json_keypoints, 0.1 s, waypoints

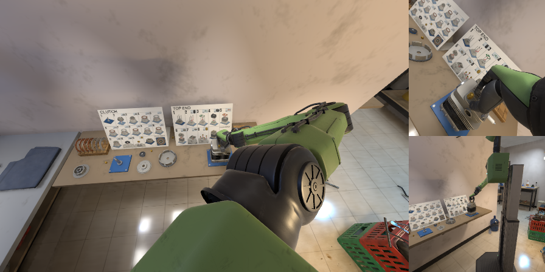R 305 -438 215, 0 -3 -100, 92 -39 1, 11, tips 16 28 124, 16 65 126, 7 43 74, -10 41 66. Base. Head -49 54. Camera 98 -55 892, 38 -44 -81, -75 -66 0
{"arm": {"points": [305.3, -434.5, 335.4, 291.1, -432.5, 215.2, 319.6, -444.5, 215.7], "thumb": [15.5, 28.2, 124.3], "index": [15.6, 64.8, 125.6], "middle": [6.5, 43.4, 73.9], "ring": [-9.8, 40.6, 66.1]}, "base": [0.0, 0.0, 0.000], "head": [-0.850, 0.950]}

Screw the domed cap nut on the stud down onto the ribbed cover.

{"arm": {"points": [315.5, -435.8, 336.2, 303.3, -433.8, 215.9, 331.0, -445.4, 216.7], "thumb": [15.5, 27.6, 124.3], "index": [15.5, 64.9, 125.6], "middle": [6.5, 43.4, 73.4], "ring": [-9.8, 40.5, 65.3]}, "base": [-0.1, 0.0, 0.000], "head": [-0.848, 0.950]}
